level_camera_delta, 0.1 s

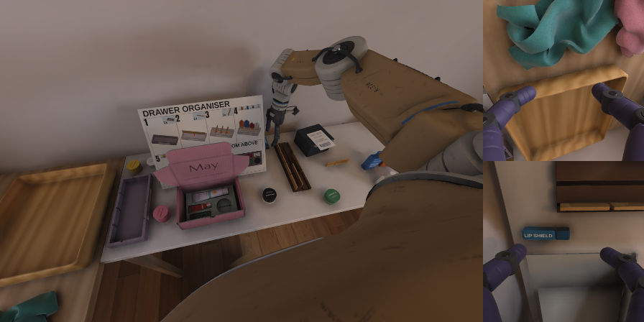R 127 538 557, -9 100 -4, 15 -2 -99, 78, tips 0 -47 146, 0 47 146. L -537 452 -47, -35 91 20, -93 -31 -21, 59, tips 0 38 146, 0 -37 147. Base. Head -32 52. Camera 613, 0 79 61, 100 0 0

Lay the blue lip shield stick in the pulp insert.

R498501509503497500500t500500500i500500500 L500500499500500500501t500500501i500500500 B500500500
